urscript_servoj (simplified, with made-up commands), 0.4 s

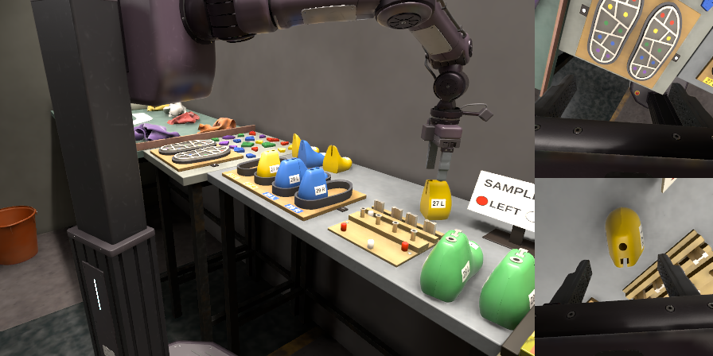R joints 106 74 -129 72 -69 12 -29, 436 -569 127, 0 1 -100, -89 -46 0, 78. L joints 143 51 -143 98 -79 29 125, 482 356 330, 0 0 -100, 0 -100 0, 110. Torso joints 870. Base. Camera -516 -690 430, 78 52 -35, 55 -83 0
right: servoj([1.8582, 1.2921, -2.2477, 1.2581, -1.2117, 0.2027, -0.4999])
right: rq_move(75)
left: servoj([2.5042, 0.8887, -2.4877, 1.7031, -1.3860, 0.5104, 2.1730])
left: rq_move(0)
set_torso([0.870])
set_base([0.000, 0.000, 0.0000])

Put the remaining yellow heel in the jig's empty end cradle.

right: servoj([1.8550, 1.2933, -2.2510, 1.2335, -1.2047, 0.2053, -0.5459])
set_base([0.000, 0.000, 0.0002])
